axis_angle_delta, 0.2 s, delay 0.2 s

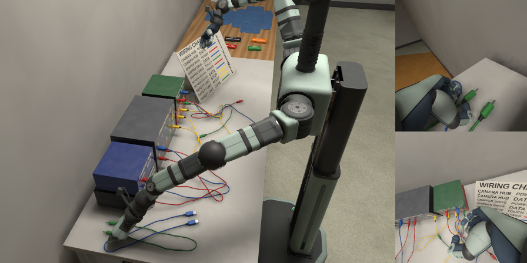R 480 -308 1156, -11 84 -53, 65 -34 -68, 15, tips 14 20 91, 14 59 91, 5 36 62, -8 34 56. L 641 511 817, 52 -27 -81, -17 -96 21, 12, tips 14 -22 91, 14 -57 92, 5 -36 62, -8 -33 56. Base. Camera 183 1108 1867, 18 -74 -65, -97 -23 -1

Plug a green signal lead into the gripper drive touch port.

right position: 0.0 0.0 0.0; rotation: 0.93 -0.35 0.12 0.1; gripper: 1.5; thumb: 0.0 0.0 -0.1; index: 0.0 0.0 0.0; middle: 0.0 0.0 0.0; ring: 0.0 0.0 0.0
left position: 0.0 0.0 -1.4; rotation: 0.30 -0.87 0.39 0.2; thumb: 0.0 0.0 0.0; index: 0.0 0.0 0.0; middle: 0.0 0.0 0.0; ring: 0.0 -0.1 0.0
base: 0.0 0.0 0.0
